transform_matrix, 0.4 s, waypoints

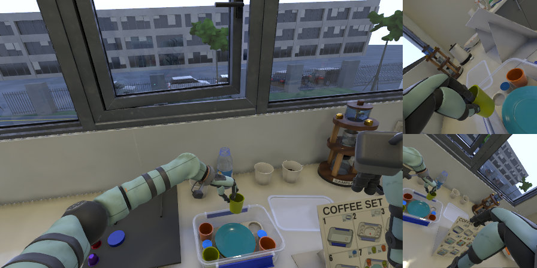R 363 -78 1212, 0 -1 -100, 100 0 0, 81, tips 13 -10 103, 18 89 104, 3 90 105. L 635 153 906, 8 -19 -98, -57 79 -20, 0, tips 13 -33 104, 18 -44 106, 4 -46 105. Base. Camera 154 36 1393, 83 36 -43, 38 -92 -5
right matrix: 0.000 1.000 -0.002 0.363 1.000 0.000 -0.007 -0.078 -0.007 -0.002 -1.000 1.212; gripper: 0.081; thumb: 0.013 -0.010 0.103; index: 0.018 0.089 0.104; middle: 0.003 0.090 0.105
left matrix: -0.816 -0.573 0.077 0.635 -0.576 0.794 -0.194 0.153 0.050 -0.202 -0.978 0.906; gripper: 0.000; thumb: 0.013 -0.033 0.104; index: 0.018 -0.044 0.106; middle: 0.004 -0.046 0.105
base: 0.000 0.000 0.000

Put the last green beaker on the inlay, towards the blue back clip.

right matrix: 0.000 1.000 -0.003 0.363 1.000 0.000 -0.006 -0.079 -0.006 -0.003 -1.000 1.212
left matrix: -0.857 -0.510 0.079 0.655 -0.514 0.831 -0.211 0.089 0.042 -0.222 -0.974 0.900; thumb: 0.014 -0.047 0.099; index: 0.017 -0.034 0.102; middle: 0.004 -0.042 0.103
